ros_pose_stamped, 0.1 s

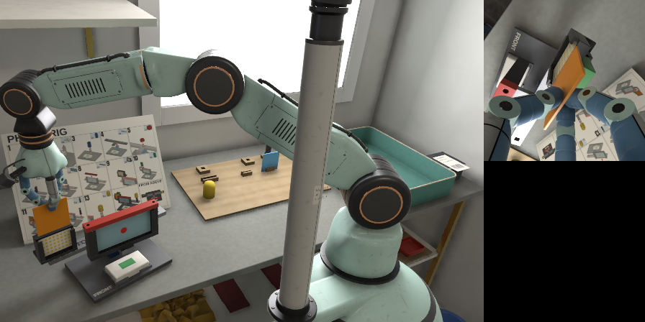R 338 569 241, 4 -2 -100, 96 26 4, 0, tips 0 -9 147, 6 4 146, -5 5 146. Base. Camera -469 579 772, 75 -45 -48, -47 -88 8
pose: {position: {x: 0.3377, y: 0.5685, z: 0.2410}, orientation: {x: 0.608, y: 0.793, z: 0.005, w: 0.024}}
gripper: {position: 0.0000}
thumb: {thumb_x: 0.0000, thumb_y: -0.0092, thumb_z: 0.1465}
index: {index_x: 0.0058, index_y: 0.0044, index_z: 0.1461}
middle: {middle_x: -0.0052, middle_y: 0.0045, middle_z: 0.1464}
base: {forward: 0.0000, left: 0.0000, turn_left: 0.000}

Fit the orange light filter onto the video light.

pose: {position: {x: 0.3374, y: 0.5714, z: 0.2390}, orientation: {x: 0.608, y: 0.794, z: -0.007, w: 0.029}}
gripper: {position: 0.0066}
thumb: {thumb_x: 0.0000, thumb_y: 0.0073, thumb_z: 0.1372}
index: {index_x: -0.0111, index_y: -0.0065, index_z: 0.1333}
middle: {middle_x: 0.0126, middle_y: -0.0066, middle_z: 0.1329}
base: {forward: 0.0000, left: 0.0001, turn_left: 0.000}
